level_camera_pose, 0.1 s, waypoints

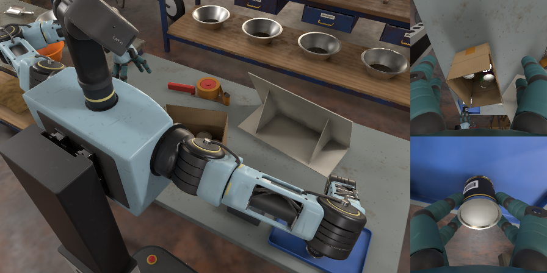R 341 985 487, -3 99 -16, 98 0 -18, 40, tips 19 -27 130, 19 29 131, -19 32 131, -19 -29 131. L -265 756 991, 18 98 -11, 51 0 86, 112, tips 19 66 131, 19 -66 131, -19 -66 131, -19 67 131. Base. Camera 1839, -1 73 68, 100 1 0
R585746372497599484598500482040t500500500i500500500m500500500r500500500 L434689498518598489551500586112t500500500i500500500m500500500r500500500 B500500500

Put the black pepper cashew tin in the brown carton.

R585745372497599484598500482024t499524492i500463484m500462485r500537484 L434689498518598489552500585111
